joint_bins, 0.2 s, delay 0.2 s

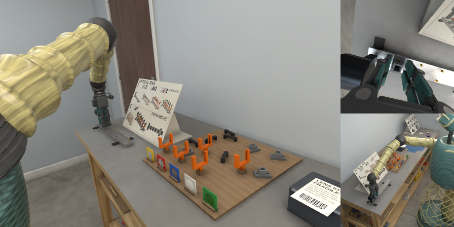R joints 112 -18 46 61 -40 -62 81, 785 323 913, -1 1 -100, -40 -92 0, 36. Torso joints 638. Base. Camera -7 -617 1284, 81 50 -30, 50 -86 -8

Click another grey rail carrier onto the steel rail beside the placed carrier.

139 142 129 152 125 135 134 101 128 128 128 128
